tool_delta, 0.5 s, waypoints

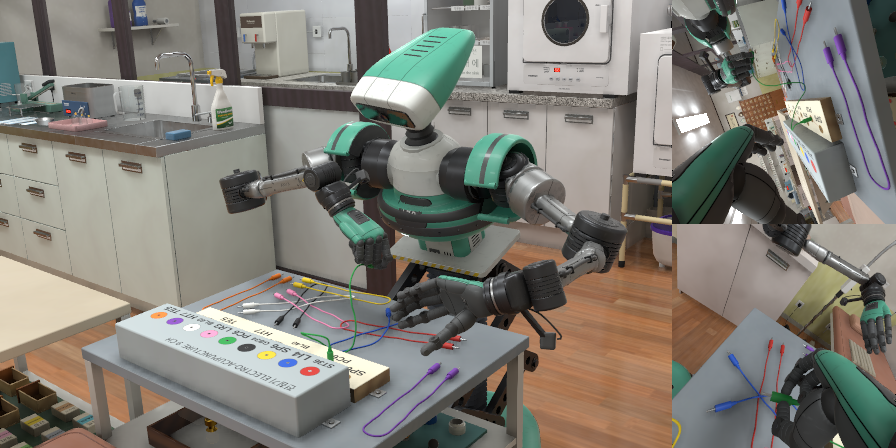R 47 554 1535, 5 100 4, 71 -1 -70, 0, tips 17 35 107, 19 56 108, 7 45 62, -10 43 56, -22 42 51. L 98 530 1156, -88 43 -22, 24 0 -97, 96, tips 15 12 123, 21 -106 124, 4 -106 125, -13 -107 122, -28 -104 102. Base. Camera 676, -1 28 96, 100 5 0

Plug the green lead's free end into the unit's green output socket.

R374479458500452504499t502510495i502491495m500500500r500500500l501499501 L500500500 B500500500
